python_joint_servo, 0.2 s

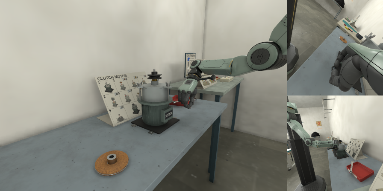R joints -48 28 61 41 -104 -108, 313 451 79, -10 4 -99, -94 32 10, 4, tips 22 38 129, 24 68 131, 8 54 76, -14 52 68. Torso joints 705. Base. Camera -434 366 337, 88 42 -24, 42 -91 -4
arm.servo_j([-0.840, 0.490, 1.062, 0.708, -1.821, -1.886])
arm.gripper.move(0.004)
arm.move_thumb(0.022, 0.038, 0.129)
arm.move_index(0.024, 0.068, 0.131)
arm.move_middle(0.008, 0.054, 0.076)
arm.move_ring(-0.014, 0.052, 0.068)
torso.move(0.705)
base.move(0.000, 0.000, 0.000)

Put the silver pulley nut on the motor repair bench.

arm.servo_j([-0.843, 0.452, 1.013, 0.677, -1.796, -1.996])
arm.gripper.move(0.000)
arm.move_thumb(0.022, 0.043, 0.127)
arm.move_index(0.025, 0.063, 0.128)
arm.move_middle(0.008, 0.054, 0.075)
